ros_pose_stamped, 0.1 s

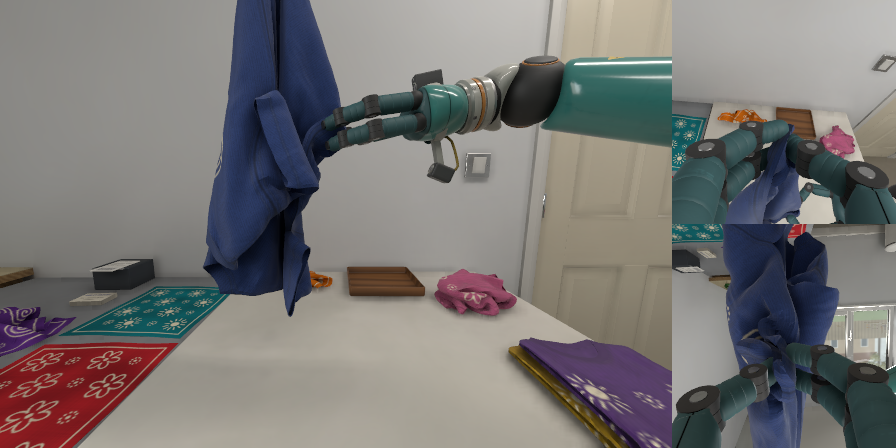R 502 0 1171, -1 98 -20, -100 -1 0, 0, tips 0 -8 143, 12 9 145, -12 10 145. L 528 71 1424, 82 -16 -55, -9 -98 17, 0, tips 0 5 142, 12 -5 144, -12 -6 145. Base. Head 0 8. Camera 201 0 1105, 99 0 -14, 0 -100 0
right_pose: {position: {x: 0.5023, y: -0.0003, z: 1.1707}, orientation: {x: -0.554, y: 0.544, z: 0.448, w: 0.444}}
right_gripper: {position: 0.0002}
right_thumb: {thumb_x: 0.0000, thumb_y: -0.0080, thumb_z: 0.1430}
right_index: {index_x: 0.0115, index_y: 0.0092, index_z: 0.1451}
right_middle: {middle_x: -0.0115, middle_y: 0.0096, middle_z: 0.1449}
left_pose: {position: {x: 0.5283, y: 0.0708, z: 1.4239}, orientation: {x: 0.880, y: 0.001, z: 0.465, w: 0.094}}
left_gripper: {position: 0.0000}
left_thumb: {thumb_x: 0.0000, thumb_y: 0.0051, thumb_z: 0.1420}
left_index: {index_x: 0.0115, index_y: -0.0046, index_z: 0.1440}
left_middle: {middle_x: -0.0115, middle_y: -0.0065, middle_z: 0.1448}
base: {forward: 0.0000, left: 0.0000, turn_left: 0.000}
head: {pan: 0.001, tilt: 0.138}

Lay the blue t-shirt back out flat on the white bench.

right_pose: {position: {x: 0.5028, y: -0.0118, z: 1.1748}, orientation: {x: -0.553, y: 0.544, z: 0.449, w: 0.443}}
right_gripper: {position: 0.0000}
right_thumb: {thumb_x: 0.0000, thumb_y: 0.0141, thumb_z: 0.1300}
right_index: {index_x: 0.0115, index_y: -0.0088, index_z: 0.1361}
right_middle: {middle_x: -0.0115, middle_y: -0.0081, middle_z: 0.1368}
left_pose: {position: {x: 0.5283, y: 0.0705, z: 1.4241}, orientation: {x: 0.880, y: 0.001, z: 0.465, w: 0.094}}
left_thumb: {thumb_x: 0.0000, thumb_y: -0.0136, thumb_z: 0.1309}
left_index: {index_x: 0.0115, index_y: 0.0105, index_z: 0.1363}
left_middle: {middle_x: -0.0115, middle_y: 0.0112, middle_z: 0.1356}
base: {forward: 0.0000, left: -0.0002, turn_left: 0.000}
